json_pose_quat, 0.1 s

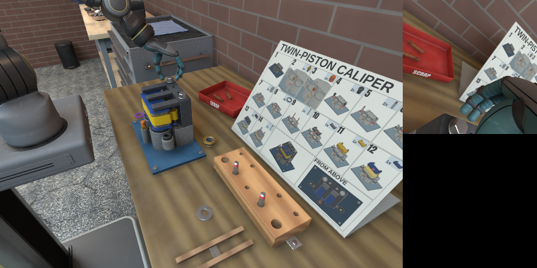R 437 -7 184, 0 1 -100, 91 -42 0, 30, tips 13 18 105, 20 60 105, 5 61 105. Base. Camera 252 -620 457, 33 72 -62, 90 -44 -3
{"arm": {"position": [0.437, -0.007, 0.184], "rotation": [0.001, -0.842, -0.540, -0.003], "gripper": 0.030, "thumb": [0.013, 0.018, 0.105], "index": [0.020, 0.060, 0.105], "middle": [0.005, 0.061, 0.105]}, "base": [0.000, 0.000, 0.000]}

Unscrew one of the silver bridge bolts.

{"arm": {"position": [0.438, -0.008, 0.181], "rotation": [0.001, -0.969, -0.247, -0.002], "index": [0.020, 0.061, 0.105]}}
